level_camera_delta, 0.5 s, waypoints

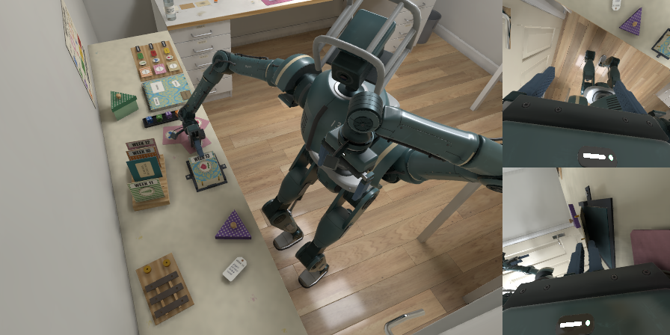R -190 1074 898, 37 26 -89, -10 97 24, 10. L 223 633 465, 0 100 0, -56 0 83, 110. Base. Camera 1114, 2 79 61, 100 -2 0

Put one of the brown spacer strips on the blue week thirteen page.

R500500500500500500541 L500500500 B500500500
